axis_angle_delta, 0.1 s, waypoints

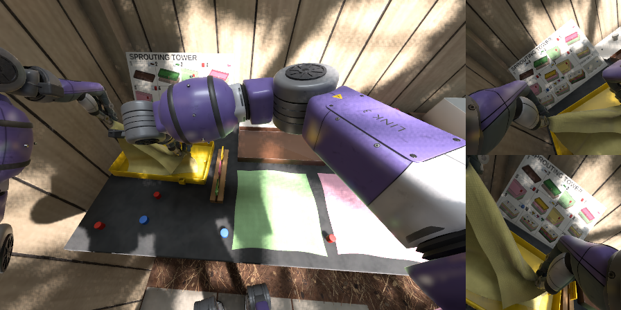R 537 83 94, 1 0 -100, 95 -31 1, 2, tips 15 30 124, 21 45 124, 5 48 125, -12 47 122. L 595 253 200, 7 -1 -100, -95 31 -7, 0, tips 13 -41 125, 21 -53 126, 4 -48 124, -13 -48 121. Base. Camera 169 -16 481, 61 -13 -78, -21 -98 0

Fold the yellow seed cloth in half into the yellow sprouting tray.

right position: 0.0 0.0 0.0; rotation: -0.67 -0.50 -0.55 0.1; gripper: 0.0; thumb: 0.1 1.0 -0.2; index: -0.1 -0.5 -0.2; middle: 0.0 -0.2 -0.1; ring: 0.0 0.0 0.0
left position: 1.4 -0.5 0.0; rotation: 0.15 0.69 -0.71 0.4; thumb: 0.3 -1.3 -0.4; index: 0.0 1.0 -0.4; middle: 0.0 0.0 0.0; ring: 0.0 -0.1 0.0
base: 0.0 0.0 0.0
